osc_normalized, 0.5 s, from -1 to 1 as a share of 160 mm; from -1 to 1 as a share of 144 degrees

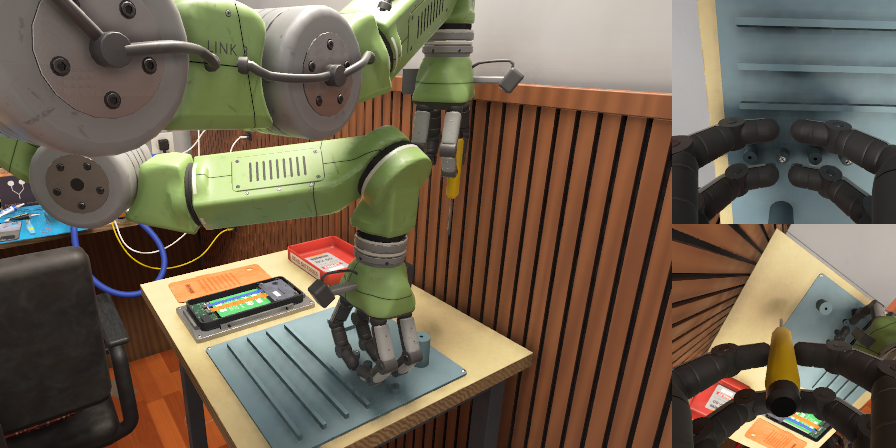R 627 -87 1061, 0 0 -100, -89 -46 0, 11, tips 19 -14 130, 18 13 131, -18 6 130, -18 -6 130. L 478 -116 844, -7 1 -100, 14 99 0, 7, tips 18 11 131, 18 -11 131, -18 -11 131, -18 11 131. Base. Camera 116 -478 1218, 61 72 -34, 76 -65 0

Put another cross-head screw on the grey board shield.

[0.000, 0.000, 0.000, 0.000, 0.000, 0.000, 1.00, 0.000, 0.000, 0.000, 0.000, 0.000, 0.000, 0.000, 0.000, 0.000, 0.000, 0.000, 0.000, 0.004, 0.000, -0.072, 0.000, 0.000, 0.000, 0.90, 0.000, 0.000, 0.000, 0.000, 0.000, 0.000, 0.000, 0.000, 0.000, 0.000, 0.000, 0.000, 0.000, 0.000, 0.000]
